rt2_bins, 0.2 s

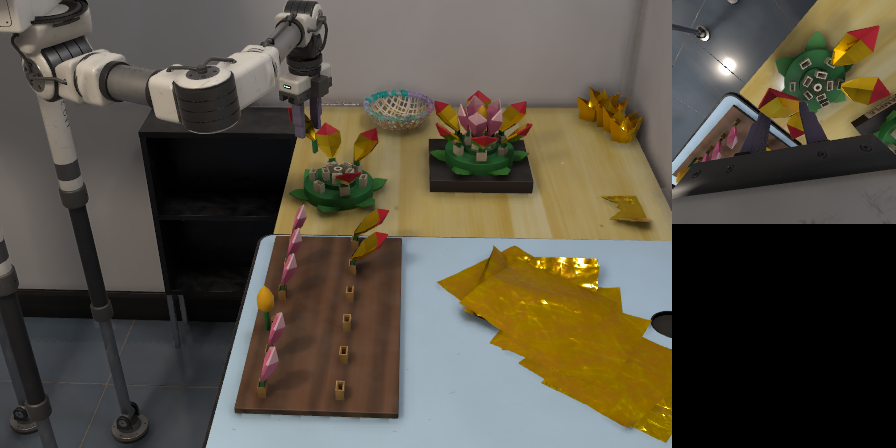R 639 196 175, 0 -1 -100, 43 90 0, 40. Base. Camera 999 -1337 942, -17 83 -54, 98 18 -3

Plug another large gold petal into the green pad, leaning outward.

0 118 155 126 129 128 164 162 128 128 128
